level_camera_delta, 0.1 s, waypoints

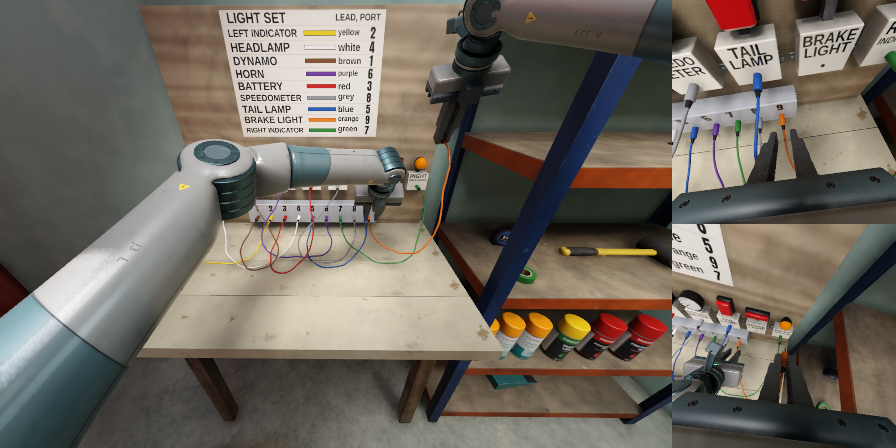R 262 100 587, 12 81 57, 99 -14 -1, 10. L 116 361 651, 0 81 58, 100 0 -1, 23. Base. Camera 448, 0 51 86, 100 0 0

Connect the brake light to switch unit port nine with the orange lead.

R479541507500501500490 L480447421498500500500 B501500500
